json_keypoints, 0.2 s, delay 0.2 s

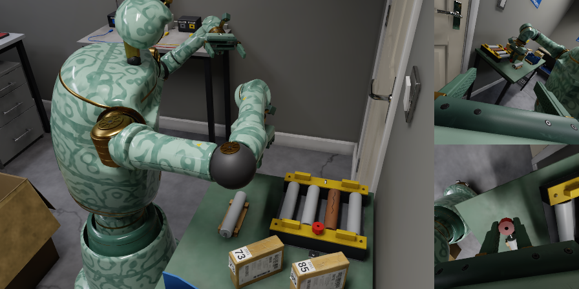R 453 -124 89, 1 0 -100, 88 -47 1, 26. L 409 332 237, 25 -95 -17, -95 -28 17, 110. Base. Camera 358 -1017 760, 0 83 -56, 100 -3 -4
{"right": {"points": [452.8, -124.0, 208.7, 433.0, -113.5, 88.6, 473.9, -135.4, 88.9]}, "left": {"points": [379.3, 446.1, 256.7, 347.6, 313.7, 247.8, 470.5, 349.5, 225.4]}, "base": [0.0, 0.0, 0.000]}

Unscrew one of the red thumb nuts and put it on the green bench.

{"right": {"points": [398.6, -107.3, 174.4, 393.6, -99.1, 54.4, 404.5, -116.4, 54.5]}, "left": {"points": [379.3, 446.0, 256.7, 347.6, 313.5, 247.8, 470.6, 349.4, 225.4]}}
